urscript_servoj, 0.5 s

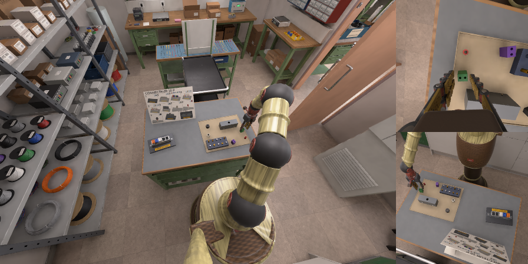R joints 33 44 30 70 0 37 135, 590 -361 77, -1 1 -100, -21 98 1, 42. Torso joints 411. Base. Camera 48 171 1029, 52 -11 -85, -22 -98 0
servoj([0.5753, 0.7699, 0.5153, 1.2162, 0.0073, 0.6446, 2.3477])
rq_move(174)
set_torso([0.411])
set_base([0.000, 0.000, 0.0000])

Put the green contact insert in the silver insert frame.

servoj([0.5716, 0.7816, 0.4844, 1.2443, 0.0077, 0.6354, 2.3511])
set_base([0.000, 0.000, 0.0001])
